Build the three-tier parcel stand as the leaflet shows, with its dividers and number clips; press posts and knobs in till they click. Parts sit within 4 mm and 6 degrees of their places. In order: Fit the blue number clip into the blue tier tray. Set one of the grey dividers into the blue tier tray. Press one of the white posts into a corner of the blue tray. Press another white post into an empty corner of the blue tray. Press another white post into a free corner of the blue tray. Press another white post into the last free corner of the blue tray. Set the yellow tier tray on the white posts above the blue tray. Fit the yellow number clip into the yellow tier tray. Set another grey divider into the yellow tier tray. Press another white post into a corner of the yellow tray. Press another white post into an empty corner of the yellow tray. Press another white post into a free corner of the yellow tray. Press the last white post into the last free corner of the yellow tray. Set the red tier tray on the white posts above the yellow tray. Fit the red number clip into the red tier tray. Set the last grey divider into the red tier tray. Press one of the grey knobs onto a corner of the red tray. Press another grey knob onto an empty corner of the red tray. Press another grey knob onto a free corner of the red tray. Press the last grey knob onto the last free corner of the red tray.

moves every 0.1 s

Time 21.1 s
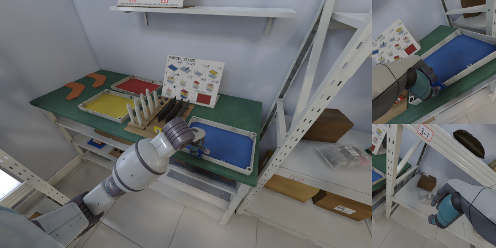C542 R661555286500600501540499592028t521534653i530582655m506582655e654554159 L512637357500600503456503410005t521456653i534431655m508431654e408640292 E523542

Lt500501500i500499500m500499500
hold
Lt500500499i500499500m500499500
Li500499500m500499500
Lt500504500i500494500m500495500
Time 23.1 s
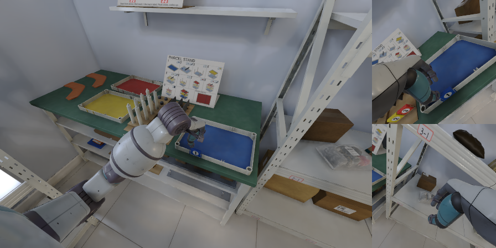C542 R661555286500600501540499592028t521534653i530582655m506582655e654554159 L510627365499600506443504418029t521467653i534418655m509418654e407635300 E523542

L491494536502519501500
L490497537502520501500
L490498536503520501500
L491498536503520501500
L491499537503520501500
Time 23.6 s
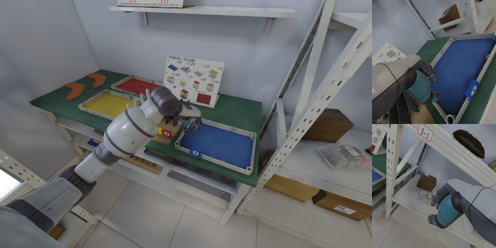C542 R661555286500600501540499592028t521534653i530582655m506582655e654554159 L506625383499600510418505442029t521467653i534418655m509418654e399624310 E523542

L491499538502520501500
L490499537502520501500
L491498536502520500500
L491498536503520501500
L491498536503520501500
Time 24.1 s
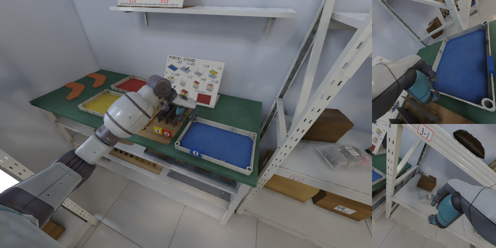C542 R661555286500600501540499592028t521534653i530582655m506582655e654554159 L501625402501599514403505474029t521467653i534418655m509418654e398615319 E523542

L491498536503520501500
L491499537503520501500
L492499535503520501500
L493499531502520502500
L492499532503520502500
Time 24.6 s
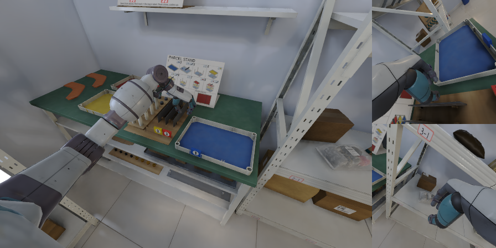C542 R661555286500600501540499592028t521534653i530582655m506582655e654554159 L498624417505599516400504506029t521467653i534418655m509418654e406605330 E523542

L491499537503520502500
L491500538503518502500
L492500533502516502500
L494501523502512502500
L496500515502508501500
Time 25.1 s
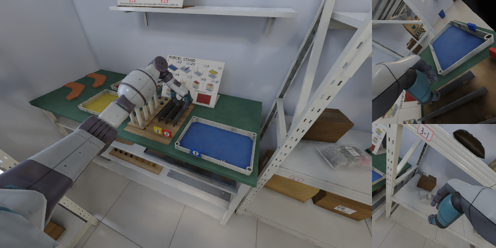C542 R661555286500600501540499592028t521534653i530582655m506582655e654554159 L494625435508598518407501537029t521467653i534418655m509418654e418594341 E523542

L498499508501505501500
L499500503
hold
hold
hold
hold
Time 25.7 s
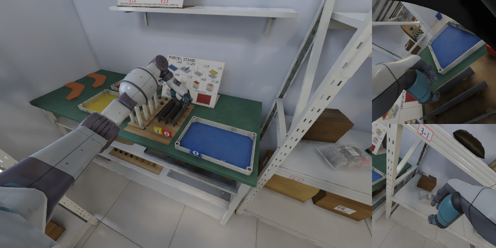C542 R661555286500600501539499592028t521534653i530582655m506582655e654554159 L494625436508598519408500540029t521467653i534418655m509418654e421592343 E523542

L502506501501500500500t500497500i500503500m500503500
L505513502t500496500i500505500m500505500
L504521501t500496500i500505500
L502522501t500496500i500505500m500505500
L500520500i500505500m500505500
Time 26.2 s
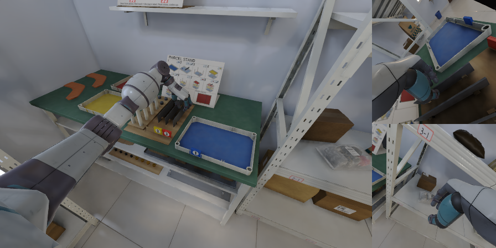C542 R661555286500600501540499592028t521534653i530582655m506582655e654554159 L495632437508598519408500540017t521461653i534424655m509424654e422594342 E523542

L500514500t500497500i500505500m500505500
L500507500t500497500i500505500m500505500
Lt500496500i500506500m500505500
Lt500496500i500506500m500505500
Lt500496500i500506500m500505500
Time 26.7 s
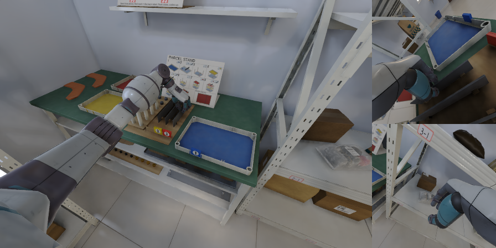C542 R661555286500600501540499592028t521534653i530582655m506582655e654554159 L495635437508598519408500540005t521457653i534432655m509431654e422595342 E523542

Lt500496500m500504500
Lt500499500i500502499m500501500
L500497500t501490496i498506497m499504497
L500492500t502479492i497511495m499509495
L500482500t503472489i496514494m499512493
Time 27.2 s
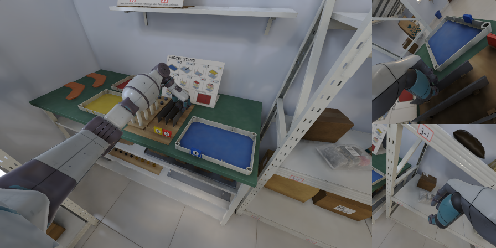C542 R661555286500600501539499592028t521534653i530582655m506582655e654554159 L495633436508598520408500540000t521454652i534435654m509434654e422595342 E523542

L502475497t503474489
L513474486i497515494m498512494
L525479473500501499500
L534485463
L537488460500501498500
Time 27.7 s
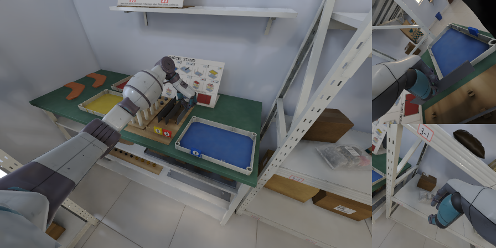C542 R661555286500600501539499592028t521534653i530582655m506582655e654554159 L503623428509598520408500540000t521453652i534436655m509434654e421597340 E523542

L538493459
L538498459500501498500
L539502459
L539502459499501498500
L539502459499501498500
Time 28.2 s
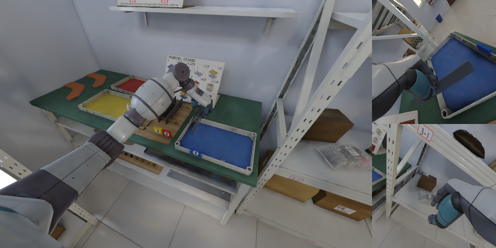C542 R661555286500600501540499592028t521534653i530582655m506582655e654554159 L524622405511597520409502541000t521453652i535436655m509434654e422606335 E523542

L539501458500501498500
L539501458500501498500
L538501459500501498500
L538502459
L536502461500500498500
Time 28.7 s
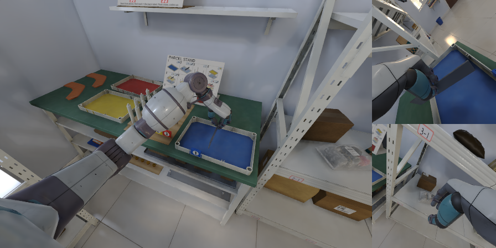C542 R661555286500600501540499592028t521534653i530582655m506582655e654554159 L543622384514597520409504542000t521453652i535436655m509434654e429613331 E523542

L532501466
L525501472
L518500480500501499500
L512501487
L506500494
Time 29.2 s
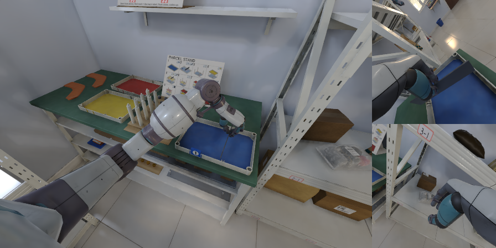C542 R661555286500600501540499592028t521534653i530582655m506582655e654554159 L554623372516597521410505543000t521453652i535436655m509434654e434617328 E523542

hold
hold
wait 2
L502500502498499499500
L503500502497497498500
L504502502
